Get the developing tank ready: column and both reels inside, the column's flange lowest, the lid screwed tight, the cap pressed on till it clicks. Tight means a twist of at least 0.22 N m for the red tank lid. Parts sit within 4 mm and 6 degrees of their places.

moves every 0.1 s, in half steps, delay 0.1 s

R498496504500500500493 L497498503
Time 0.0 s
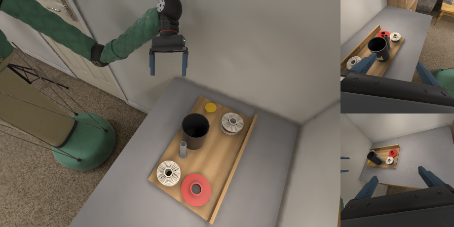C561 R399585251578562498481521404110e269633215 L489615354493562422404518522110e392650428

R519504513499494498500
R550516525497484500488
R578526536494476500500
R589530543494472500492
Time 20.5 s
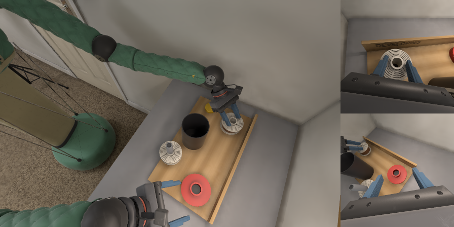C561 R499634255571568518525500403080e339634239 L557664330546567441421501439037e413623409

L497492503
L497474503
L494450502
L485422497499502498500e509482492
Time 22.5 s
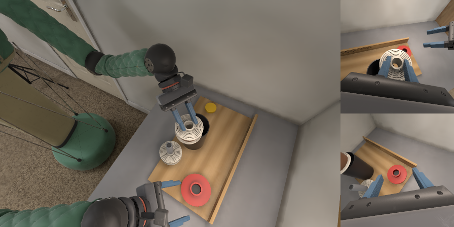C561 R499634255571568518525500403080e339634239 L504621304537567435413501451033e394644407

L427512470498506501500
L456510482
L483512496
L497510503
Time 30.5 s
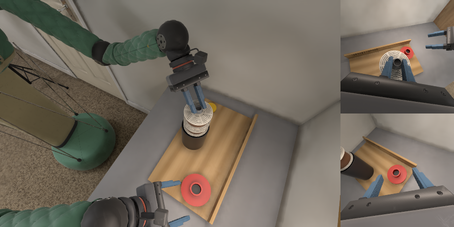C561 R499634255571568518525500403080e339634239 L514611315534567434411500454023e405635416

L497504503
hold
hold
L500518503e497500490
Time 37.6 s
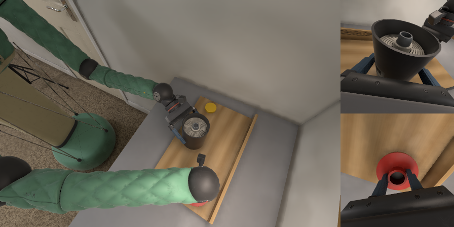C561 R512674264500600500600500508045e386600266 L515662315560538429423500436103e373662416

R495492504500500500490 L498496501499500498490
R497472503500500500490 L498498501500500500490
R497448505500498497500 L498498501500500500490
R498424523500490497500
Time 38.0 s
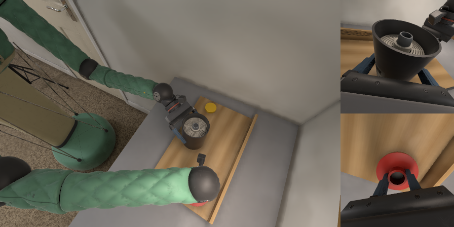C561 R512672264499600500600501508045e385599265 L515662315559538429423500436103e373662416

R497408539500482500500
R500402552501476502500
R500402555500474500500
R501400560500474500500e528466526
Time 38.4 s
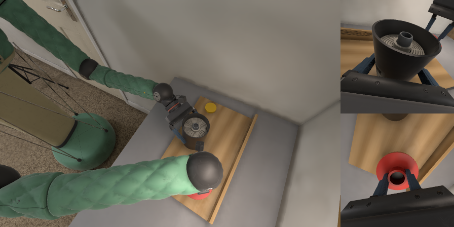C561 R512655271500600500598500519045e384595260 L515662315560538429423500436103e373662416

R499404558500474500500
R501408562500472500500
R500412568498470501500
R499434582500468503500
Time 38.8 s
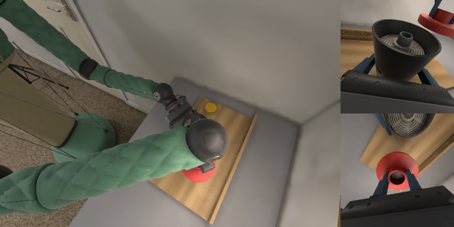C561 R513635283501600500592499539045e387589259 L515662315560538429423500436103e373662416

R502456598500466500500
R501490607500468500500e531500568
R500514602500472500500
R501524591500476500500
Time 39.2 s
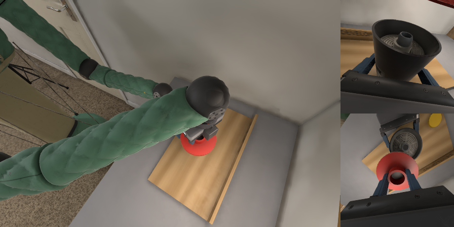C561 R513626302501600500580500559045e391586266 L515662315560538429423500436103e373662416

R500518571500482500500
R498514538
R498512513502498499500
R497508500
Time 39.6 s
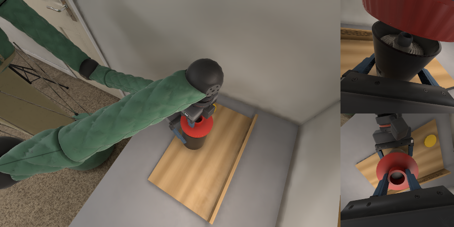C561 R514631317500600499572500569045e394588274 L515662315560538429423500436103e373662416

R496504498
hold
hold
hold
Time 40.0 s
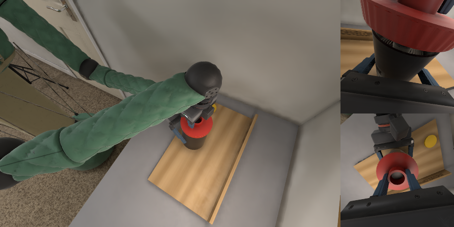C561 R513633317501600500572499569045e393589274 L515662315560538429423500436103e373662416

hold
hold
R497498500
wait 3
R496500501
R496504501
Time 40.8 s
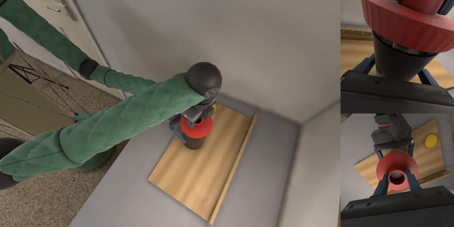C561 R513633317501600500572499569045e393589274 L515662315560538429423500436103e373662416

R497508500
R497508500
R497510500
R498508501
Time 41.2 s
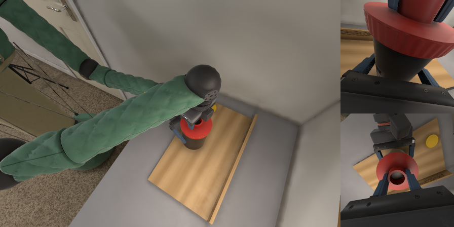C561 R513636316501600500572499569045e393590274 L515662315560538429423500436103e373662416

R497504503
hold
hold
hold
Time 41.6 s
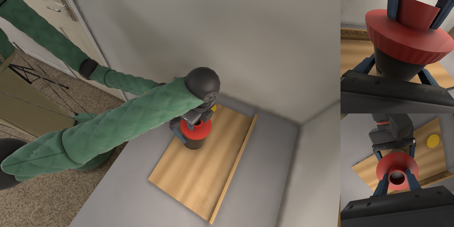C561 R513637316501600500572499569045e393591274 L515662315560538429423500436103e373662416

R497502500
R498506501500504500500
R498504501500526500500
R498500501500554500500e507508533
R497500500500580500500
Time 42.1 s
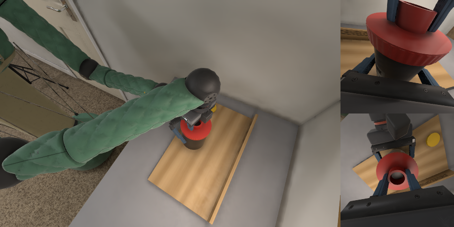C561 R513638317500600500577500564045e393591275 L515662315559538429423500436103e373662416

R497500503502594499500
R498500501502600499500e507512533
R498500501502600499500
R498498501502602499500
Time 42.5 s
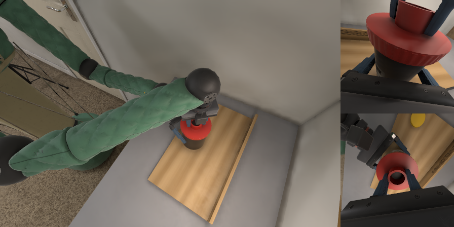C561 R513638317500600500600500504045e393594277 L515662315560538429423500436103e373662416

R498498501502602499500e507514536
R498500501502604499500
R498498501502602499500
R497500500502600499500e507510536
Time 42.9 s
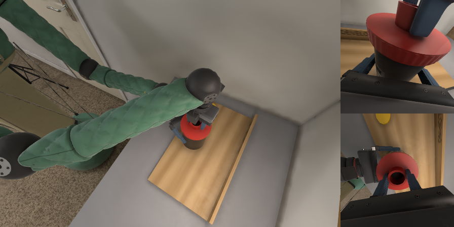C561 R514639317500600500576500435045e392598281 L515662315560537429423500436103e373662416

R497500500502600499500
R498500501502602499500
R497500500502602499500e508508538
R497498500502600499500
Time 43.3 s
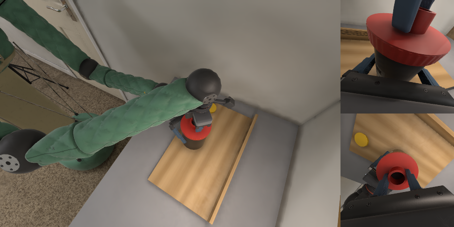C561 R514639316500600500511500401045e392602285 L515662315560537429423500436103e373662416

R497498500502600499500
R497498500502598499500
R497500500502598499500e508494519
R497500500502596499500
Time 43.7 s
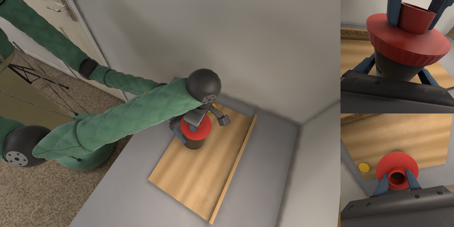C561 R514639316500600500440500420045e391606289 L515662315560537429423500436103e373662416

R497500500502594499500e509488511
R497500500499596498500
R497500500502596499500e510484505
R497498500500588497500e511476491
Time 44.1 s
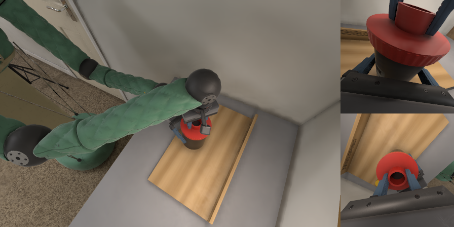C561 R514639316500600500402500478045e391606290 L515662315560537429423500436103e373662416

R497498500500574497500e511468482
R497498500499550498500
R499498498500522500500e508478504
R497498500
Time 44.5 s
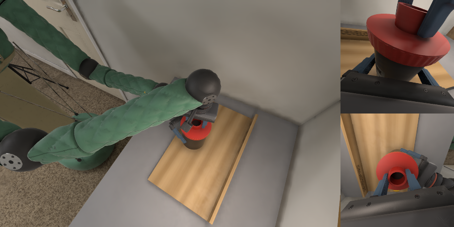C561 R514639316500600500405500531045e391603286 L515662315559537429423500436103e373662416

hold
R497500500499498498514
R497498500499498498513
hold
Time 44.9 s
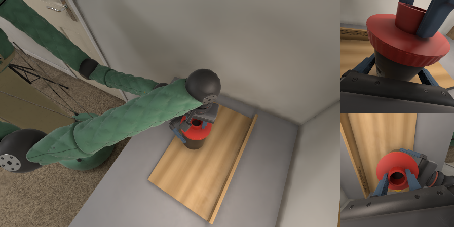C561 R514639316500600500406500533045e391602285 L515662315559537429423500436103e373662416

hold
hold
R498494501502480499500e513472500
R498494501500452500500
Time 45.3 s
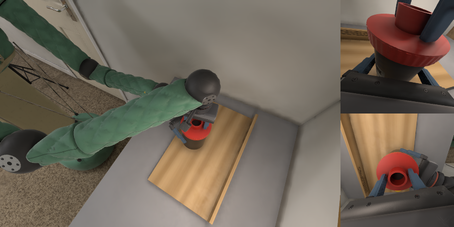C561 R514639316500600499406501533058e391603285 L515662315560537429423500436103e373662416

R497492497500424500500
R498492501500404500500
R498492501500392500500
R497494500500388500500
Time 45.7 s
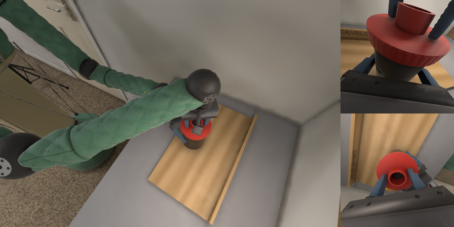C561 R514639316500600500401500483058e392598280 L515662315560537429423500436103e373662416

R496494498500392500500
R497496500500388500500
R497496503500388500500
R498494501500392500500
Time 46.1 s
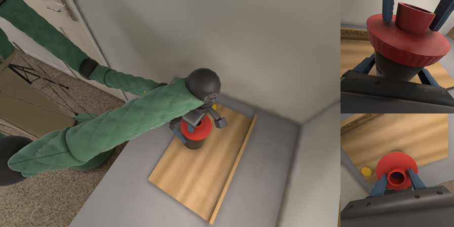C561 R514639316500600500445500416058e393593276 L515662315560537429423500436103e373662416

R497496500500392500500e512482514
R497496500500388500500
R498496501500390500500
R498496501500390500500
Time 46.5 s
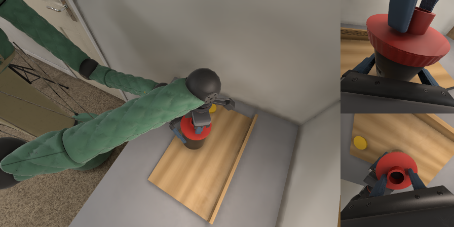C561 R514638316500600500522499403058e393589274 L515662315560537429423500436103e373662416

R496498501500390500500
R497496500500388500500e510486518
R497494500500392500500
R496498501500390500500
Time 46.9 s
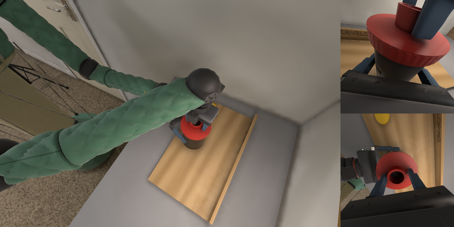C561 R514638316501600500586499450058e394585272 L515662315560537429423500436103e373662416

R497498500500390500500
R498498501500392500500
R498496501500402500500
R496496501500420500500e512496524
